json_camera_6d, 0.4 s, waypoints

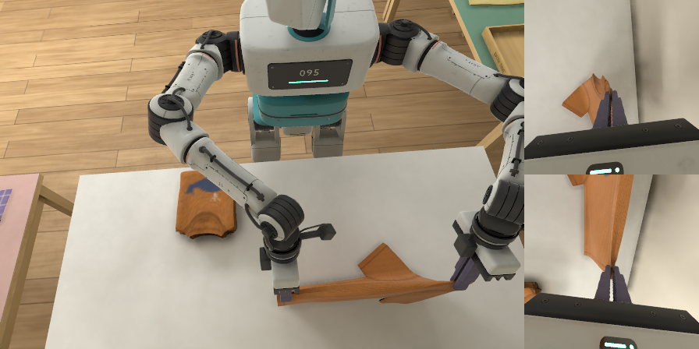R 52 263 723, 8 74 67, 4 67 -74, 7. L 431 236 714, 7 74 67, 3 67 -74, 4. Base. Camera 1006, -5 -42 -90
{"right": {"position": [0.052, 0.263, 0.723], "rotation": [0.996, -0.081, -0.024, 0.036, 0.668, -0.743], "gripper": 0.007}, "left": {"position": [0.431, 0.236, 0.714], "rotation": [0.997, -0.077, -0.026, 0.032, 0.669, -0.743], "gripper": 0.004}, "base": [0.000, 0.000, 0.000]}

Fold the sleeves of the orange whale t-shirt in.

{"right": {"position": [0.035, 0.257, 0.675], "rotation": [0.997, -0.074, -0.027, 0.023, 0.596, -0.803], "gripper": 0.000}, "left": {"position": [0.415, 0.229, 0.666], "rotation": [0.997, -0.075, -0.023, 0.026, 0.595, -0.803], "gripper": 0.001}, "base": [0.000, 0.000, 0.000]}
